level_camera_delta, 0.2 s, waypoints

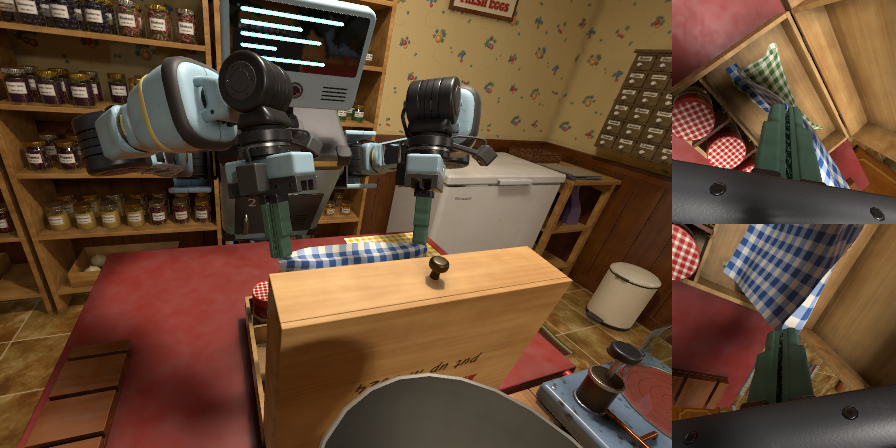R -50 233 374, 22 92 -32, 85 -34 -40, 1. L 160 233 449, 2 92 -39, -41 -35 -84, 1. Base. Camera 468, 5 45 89, 99 -11 0

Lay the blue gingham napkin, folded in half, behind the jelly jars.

R501508496500500500499 L501508496500500500499
